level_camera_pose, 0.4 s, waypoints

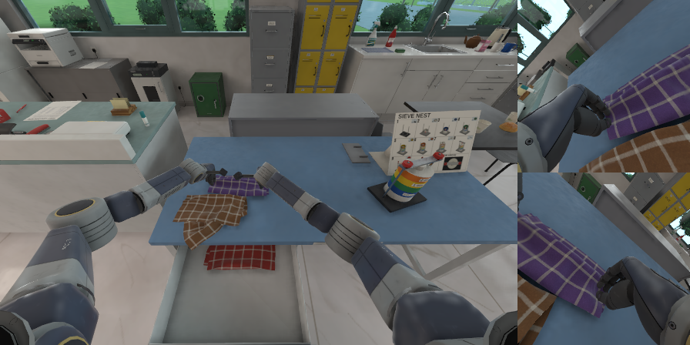R 12 640 576, 0 100 10, 0 -10 100, 4, tips 15 37 124, 21 56 125, 4 56 125, -12 57 122, -28 58 109. L -213 637 592, 0 100 10, 0 10 -100, 3, tips 15 -38 124, 21 -56 126, 4 -56 125, -13 -56 122, -27 -58 110. Base. Head 0 44. Camera 1478, 0 70 72, 100 0 0
R503660394500600510500490600004t500500500i500500500m500500500r500500500l500500500 L447659398500600510500510400003t500500500i500500500m500500500r500500500l500500500 B500500500 E500500

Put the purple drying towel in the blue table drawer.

R503665394500600509500491600003 L447665399500600508499508400003l499500500
